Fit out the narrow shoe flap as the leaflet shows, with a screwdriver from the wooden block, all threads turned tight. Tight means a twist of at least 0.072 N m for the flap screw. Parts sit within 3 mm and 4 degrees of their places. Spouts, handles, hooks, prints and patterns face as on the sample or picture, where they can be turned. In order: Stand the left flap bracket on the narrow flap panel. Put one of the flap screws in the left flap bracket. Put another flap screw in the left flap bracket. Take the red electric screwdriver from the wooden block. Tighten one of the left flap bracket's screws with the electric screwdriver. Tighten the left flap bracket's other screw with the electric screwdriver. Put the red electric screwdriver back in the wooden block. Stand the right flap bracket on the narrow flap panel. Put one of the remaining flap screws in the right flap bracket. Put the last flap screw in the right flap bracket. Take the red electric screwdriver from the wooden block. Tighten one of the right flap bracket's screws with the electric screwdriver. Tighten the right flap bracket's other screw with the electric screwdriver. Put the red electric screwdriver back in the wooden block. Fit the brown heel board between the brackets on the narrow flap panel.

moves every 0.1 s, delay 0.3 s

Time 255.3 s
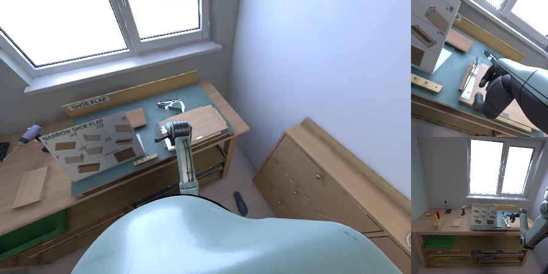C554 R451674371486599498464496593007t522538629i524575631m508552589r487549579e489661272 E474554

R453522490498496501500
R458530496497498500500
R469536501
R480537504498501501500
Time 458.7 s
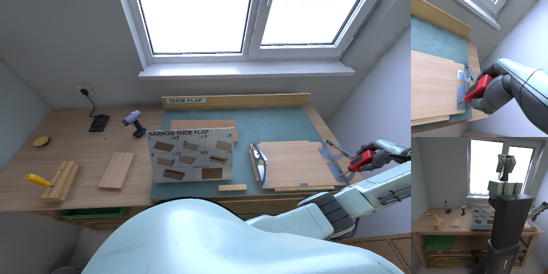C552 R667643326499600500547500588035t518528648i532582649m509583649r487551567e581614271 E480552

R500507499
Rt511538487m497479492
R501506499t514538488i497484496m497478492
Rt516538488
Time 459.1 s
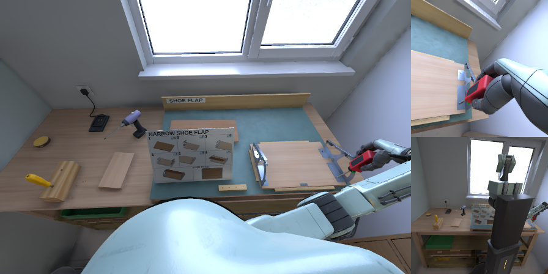C552 R667644326499600500546500589035t514529648i532581649m510584649r487551567e581614271 E480552

Rt517538487i497485495
hold
Rt518538487
hold
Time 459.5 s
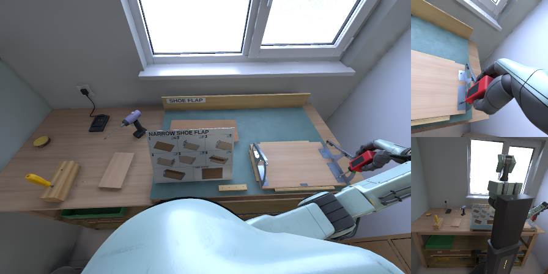C552 R666643326499600500545500589035t512529648i532580650m509585649r486552567e581614271 E480552

R500506499499501500500t519539487
R500504499499497500500
R501502499500493500500t520539486i497484495
R501501499500492500500
R500500499500492500500
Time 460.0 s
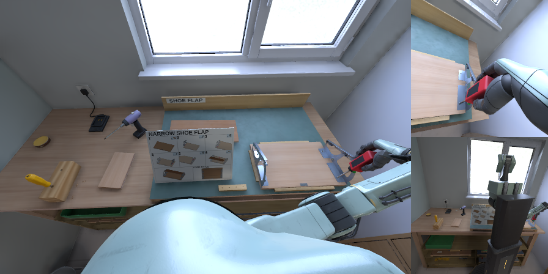C552 R666643326499600500543500590035t513529648i532581649m509585649r486551568e582613271 E480552

R500499499500492500500
R499498500500493500500
R499498500500494500500
R499497500500495500500t511539486i497481494m499482492
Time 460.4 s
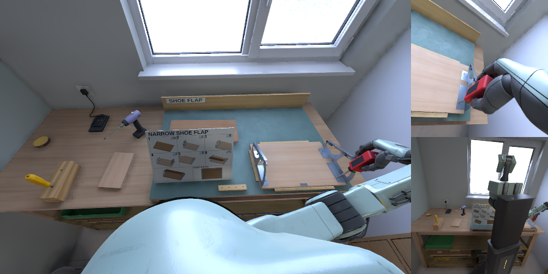C553 R666643325499600500529500596036t520528648i531582649m508583649r487551567e584608270 E480552

R500496500500496500500
R500496500500496500500t508539486m499483493
R500495500
Rt505539487
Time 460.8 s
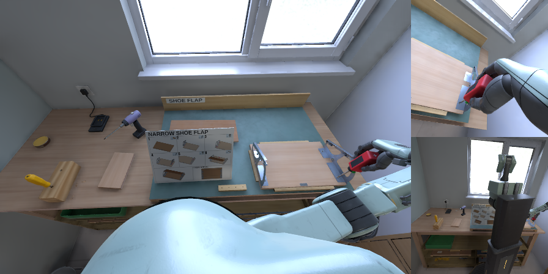C553 R666643325499600499518501598036t524528649i530583649m508581649r487551567e586603270 E480552

hold
hold
hold
R499496500501497500500t504539486
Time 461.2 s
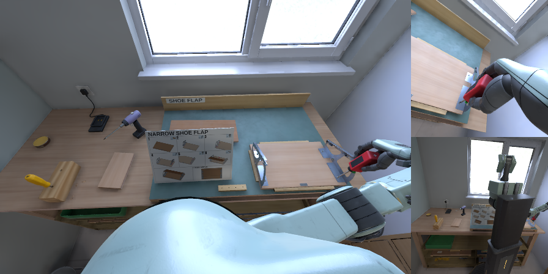C553 R666643325499600499515501599035t524528649i530583650m507581649r487551567e586602270 E480552

R499496500501493500500
R499496500500493500500t502539486
R499497500500495500500
R499500499500501500500
R500500499500508500500t501538487m500484494
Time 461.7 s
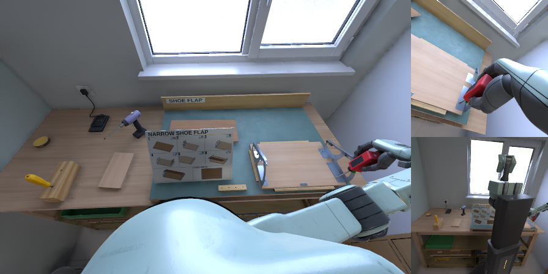C553 R666643326499600499508501600035t525528649i530584650m507581649r487551567e588597271 E480552

R499500499500510500500
R499499500500509500500
R499498500500508500500t500538487
R499499500500507500500
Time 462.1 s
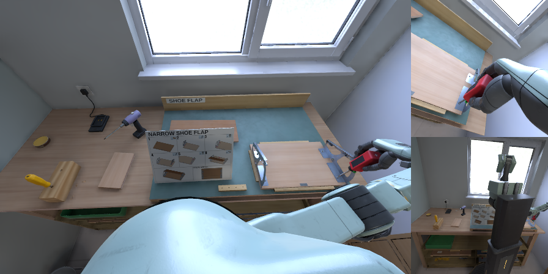C553 R666643325499600499513501599035t524528649i530584649m507581649r487551567e587602270 E480552

R499499500500507500500
R499499500500505500500
R499498500500499500500
R499498499500495500500t500538486i499480494
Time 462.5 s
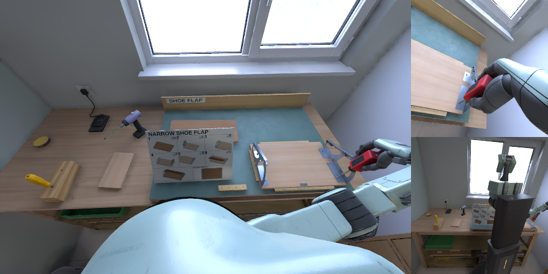C553 R666643325499600499525501597035t522528649i530584649m507582649r487551567e584607270 E480552

R500498499500496500500
R501498500500498500500
R500498500
hold
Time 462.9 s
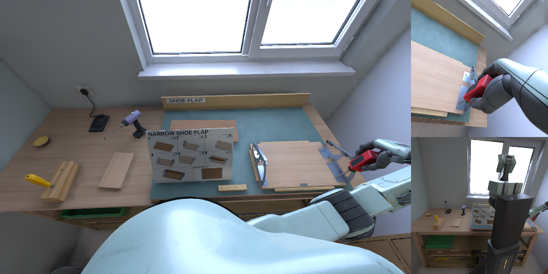C553 R666643325499600499523501597036t521528649i530583649m507582649r487551567e585605270 E480552

hold
hold
R500496500
R499493500
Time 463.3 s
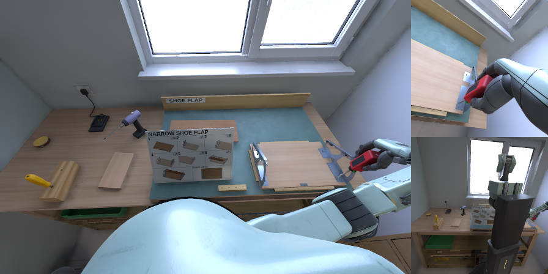C553 R666642325499600499522501597036t520528649i530583649m507582650r487551567e585605270 E480552

R499491500t501538487i499481495m500482493
R499492500
hold
hold
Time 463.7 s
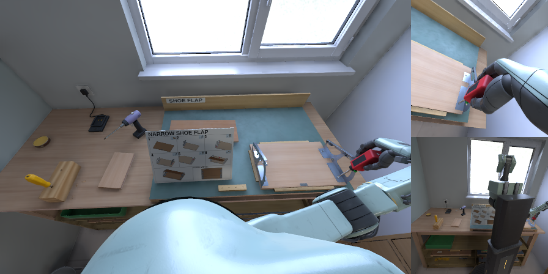C553 R666640326499600499522501597036t520528649i531583649m507583650r487551567e586604270 E480552

R500498499
hold
hold
hold
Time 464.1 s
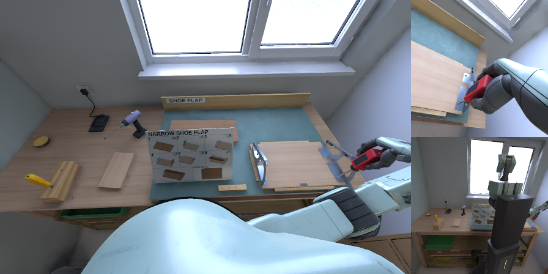C553 R666639326499600499522501597036t518528649i532583650m508583650r487551567e586604270 E480552

R496494498499502502500
R492489497497505504500t505538487m499480492
R490484501496508505500
R489482506496511505500
R492482515497515504500
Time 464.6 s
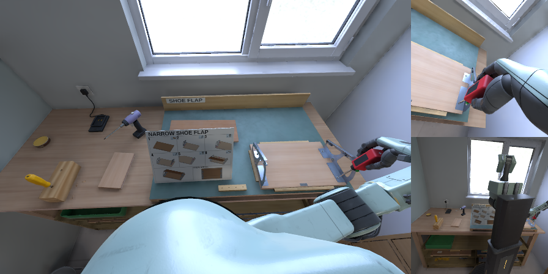C553 R665638325497600498525503597036t518528648i532583650m508583650r487551567e586604271 E480552

R495485524498517502500
R497489530498517500500
R499493531499516499500
R500495532500516498500
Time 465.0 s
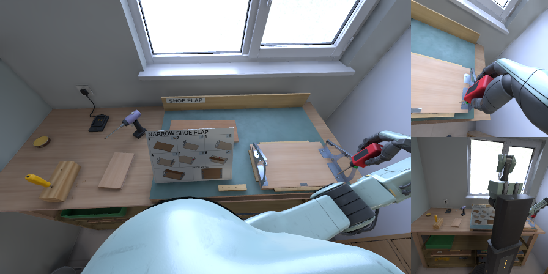C552 R661631329489599495543510590036t519528649i532583650m509583650r487551567e584603276 E480552

R501497532500517498500
R500498532500517498500
R499498532500517497500
R499499531501517497500
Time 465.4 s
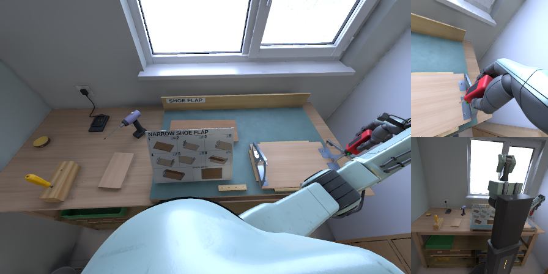C553 R661629344489599496564510576036t519528649i532583650m509583650r487551567e580602286 E480552

R499501528501516497500
R500504522501515496500
R501507516500514495500
R502510508500511495500t506538487
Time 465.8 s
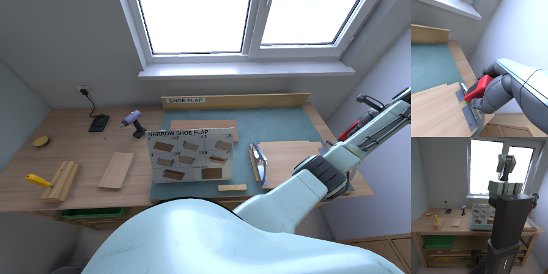C553 R662629357491600499582508556036t519528649i532583650m509583650r487551567e576600295 E480552

R503511503500507496500
R504513500
R505512500500501499500
R503507499
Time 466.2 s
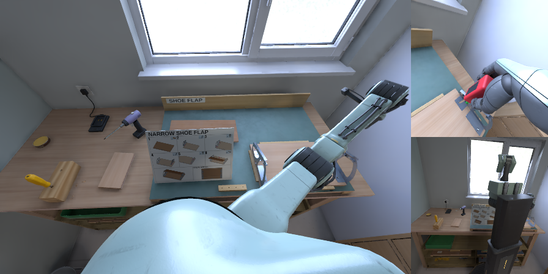C553 R663633364498600501592502539036t520528649i532583650m509583650r487551567e572602299 E480552

hold
hold
hold
hold
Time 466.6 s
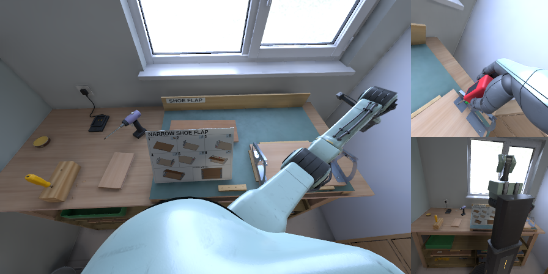C553 R664638364499600500593501538036t520528649i532583650m509583650r487551567e572603299 E480552

hold
R501503499499500500500
R502507499
R502506499
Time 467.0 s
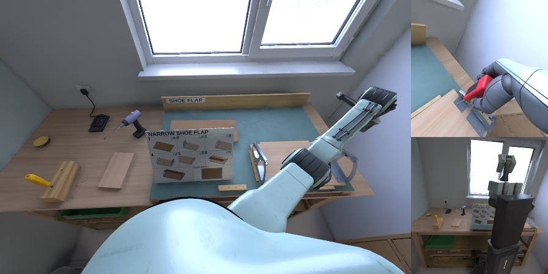C553 R664637364499600500593501538036t520528649i532583650m509583650r487551567e572603299 E480552

R501503500
hold
hold
hold
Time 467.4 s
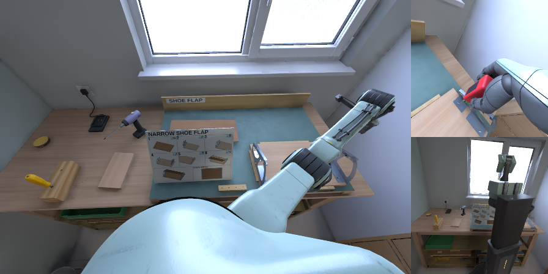C553 R665641364499600499593501538036t520528649i532583650m509583650r487551567e572603299 E480552

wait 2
R499498499
hold
R499500499
R500501500
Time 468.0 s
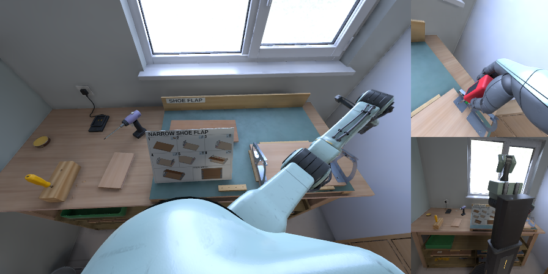C553 R665641364499600500593501538036t520528649i532583650m509583650r487551567e572603299 E480552

R500501500
hold
hold
hold
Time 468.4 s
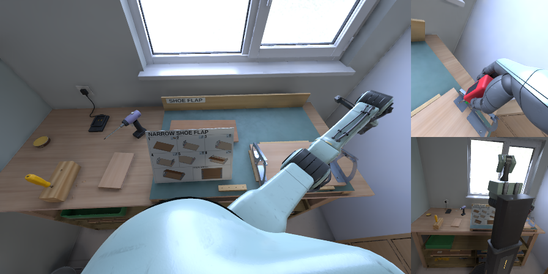C553 R665641364499600499593501538036t520528649i532583650m509583650r487551567e572603298 E480552

R499499499
R499501499
R500502500
R500503500
R499503500
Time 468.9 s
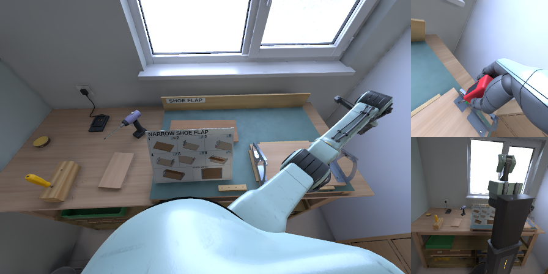C553 R665642364499600500593501538036t520528649i532583650m509583650r487551567e572604298 E480552

R499504499
R499505500
hold
R500506500
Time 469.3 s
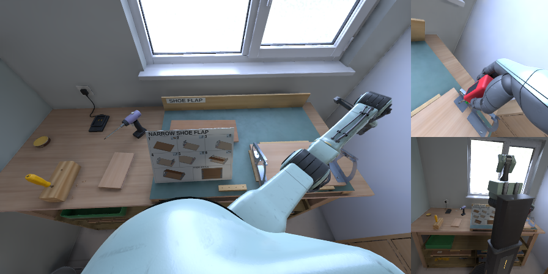C552 R665642364499600500593501538036t520528649i532583650m509583650r487551567e572604299 E480552

hold
R499506499
hold
R500507500
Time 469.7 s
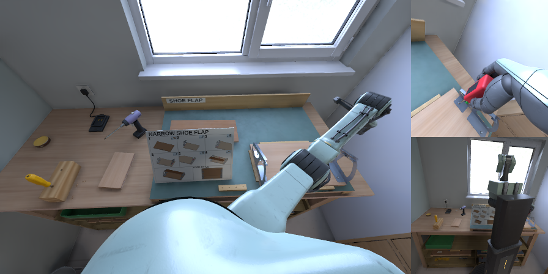C552 R666642364499600500593501538036t520528649i532583650m509583650r487551567e572603299 E480552

hold
R499507499
hold
hold
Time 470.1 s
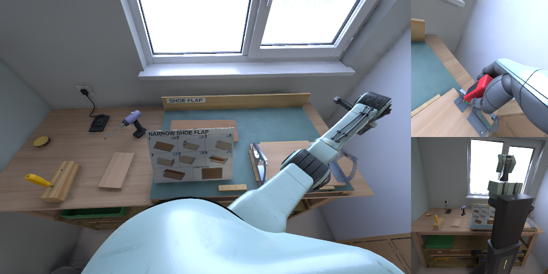C552 R666642364499600500593501538036t520528649i532583650m509583650r487551567e572603299 E480552

hold
hold
hold
R499507500
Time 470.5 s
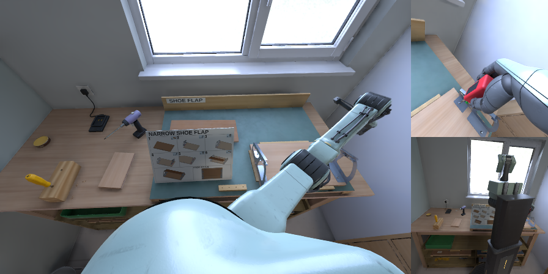C552 R666642364499600500593501538036t520528649i532583650m509583650r487551567e572604299 E480552

hold
R499508500
hold
hold
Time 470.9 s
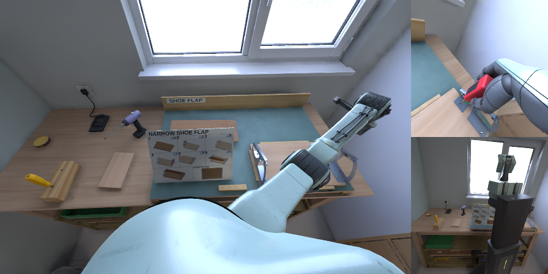C552 R666642364499600500593501538036t520528649i532583650m509583650r487551567e572604299 E480552

R500508499
hold
hold
hold
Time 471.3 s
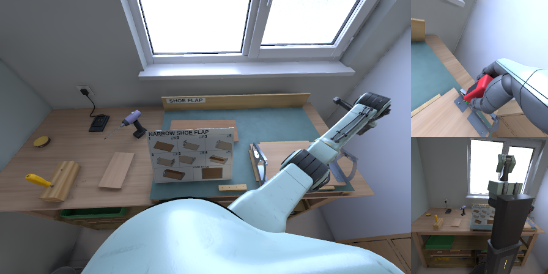C552 R666643364500600500593500538036t520528649i532583650m509583650r487551567e572604299 E480552

R499508500
hold
hold
hold
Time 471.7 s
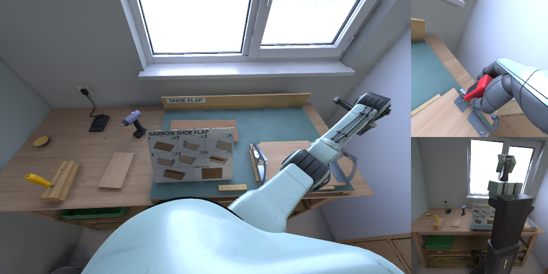C552 R666643364499600500593501538036t520528649i532583650m509583650r487551567e572604299 E480552

hold
R500508499
hold
hold
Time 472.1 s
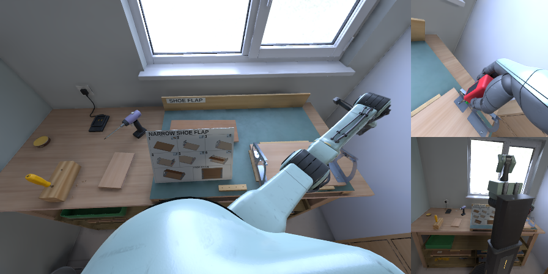C552 R666643364499600500593501538036t520528649i532583650m509583650r487551567e572604299 E480552

R499508500
hold
hold
hold
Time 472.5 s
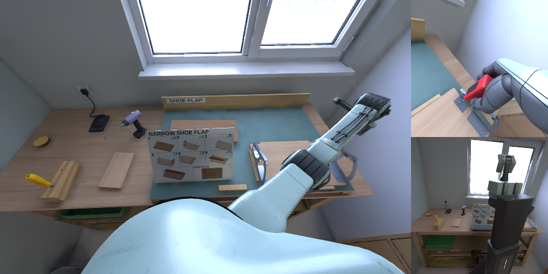C552 R666643364499600500593501538036t520528649i532583650m509583650r487551567e572604299 E480552

hold
hold
hold
hold
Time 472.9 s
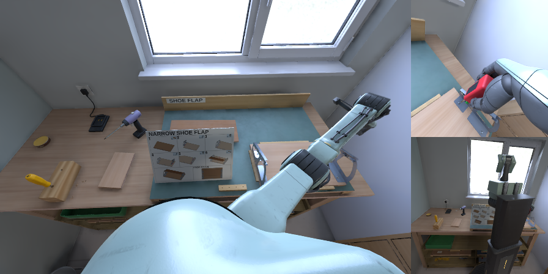C552 R666643364499600500593501538036t520528649i532583650m509583650r487551567e572604299 E480552

hold
hold
hold
hold
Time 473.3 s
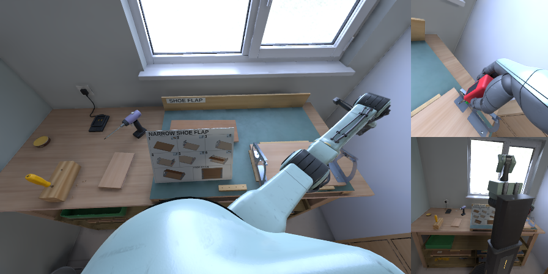C552 R666643364499600500593501538036t520528649i532583650m509583650r487551567e572604299 E480552

hold
hold
hold
R499507499
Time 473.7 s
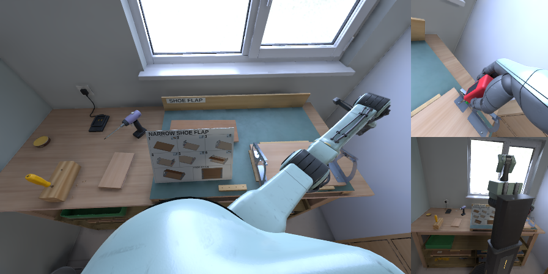C552 R666643364499600500593501538036t520528649i532583650m509583650r487551567e572604299 E480552

hold
hold
hold
R500508500
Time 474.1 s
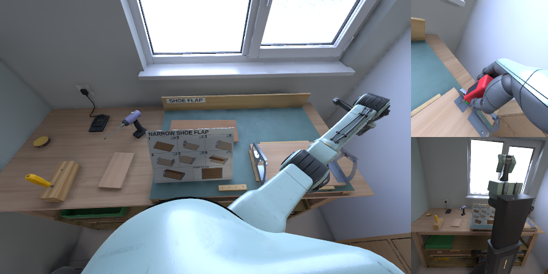C552 R666643364499600500593500538036t519528649i532583650m509583650r487551567e572604299 E480552

Rt509538487i496482495
hold
R500507498t514538487
hold
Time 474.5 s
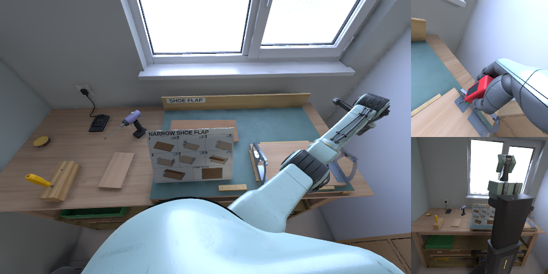C552 R666643364500600500592500539035t514529648i532581649m510585650r487551567e572604299 E480552

Rt517538487m497478491
hold
R500506498499500500500
R500505498499496500500t518539487
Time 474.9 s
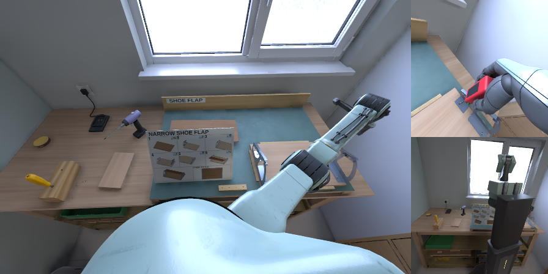C552 R665643364499600500592500540035t513529648i531580649m509585650r486552567e572604298 E480552

R500503498499493500500
R500502498499491500500
R500501499499491501500
R500500499499493500500
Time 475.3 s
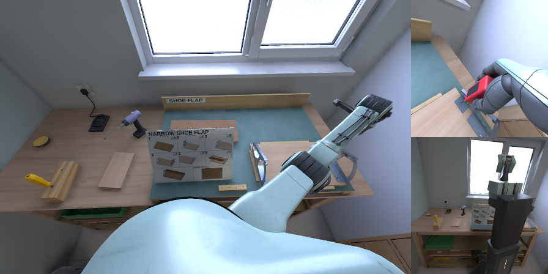C552 R665643364500600500588500547035t516528648i530581650m508584649r486551567e573605297 E480552

R500499499500494500500i498481494m499481492
R500499500500494500500
R500498500500494500500
R500497500500495500500
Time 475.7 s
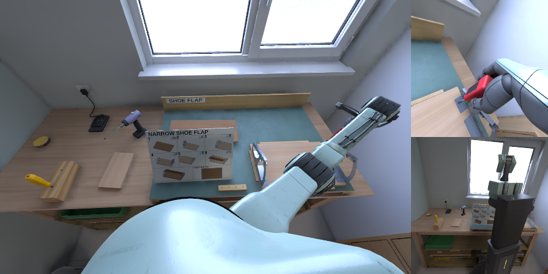C553 R665643364499600499581501559036t521528649i530583650m507582649r487551567e574603295 E480552

R500497500500497500500t506539486m500483493
hold
R499496500
Rt503539486
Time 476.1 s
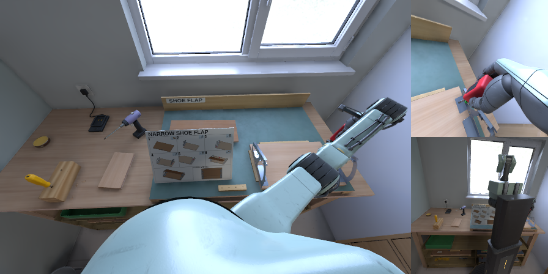C553 R665643364499600499575501566035t525528649i530583650m507581649r487551567e575602294 E480552

hold
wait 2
R500497500500496499500t502539486
R500497499500492499500
R500497499500492500500
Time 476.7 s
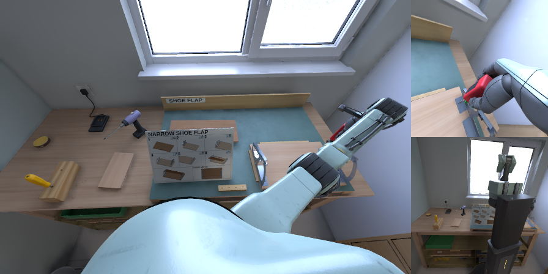C553 R665643364499600499575501566035t524528649i530583650m508581649r487551567e575602294 E480552

R499500499500495500500
R499500499500501500500t501539486
R499500500500508501500
R499500500500510500500
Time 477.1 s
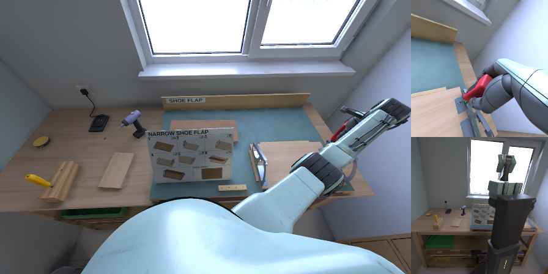C552 R665643364500600499569501573035t524528649i530583650m508581649r487551567e577600294 E480552

R499500500500509500500
R499500499500508500500t501538486
R500500500500507500500
R499500500500507500500
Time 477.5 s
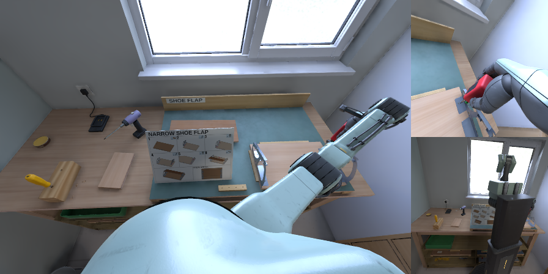C553 R665643364500600499576501565035t522528649i530583650m508581649r487551567e575602295 E480552

R499500500500506500500
R500499500500500500500t501539487m500483494
R500499500500494500500
R500498499500495500500
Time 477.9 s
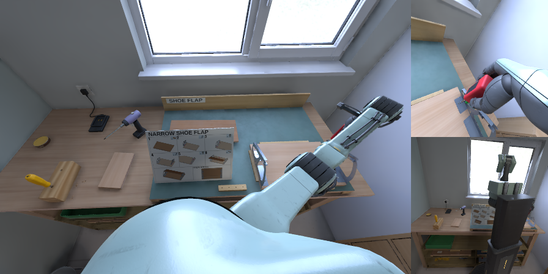C553 R665643364499600500583501556035t521528649i530583650m508582649r487551567e574604296 E480552

hold
hold
hold
hold
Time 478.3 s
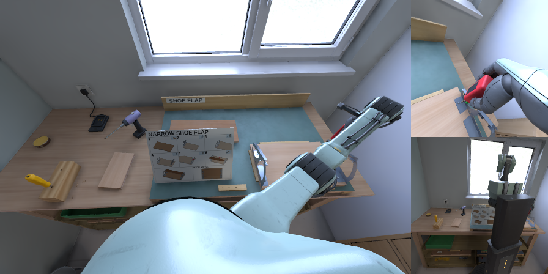C552 R665643364499600499580501560036t520528649i530583650m508582650r487551567e574603295 E480552

hold
hold
R500496500
R500493500
R499491500
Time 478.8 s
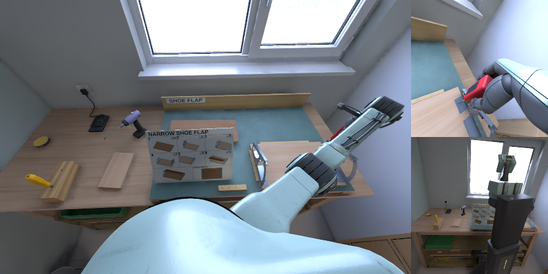C553 R665643364499600499580501560036t520528649i530583650m508582650r487551567e574603295 E480552

R499491499
Rt502538487i499481495m499482493
hold
hold
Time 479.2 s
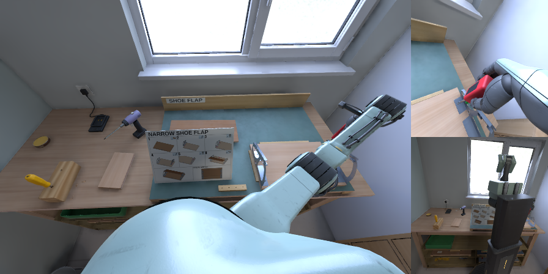C553 R665640364500600500580501560036t520528649i530583650m508582650r487551567e575602295 E480552

hold
R496488500
R491478501500499500500
R482475507499496501500
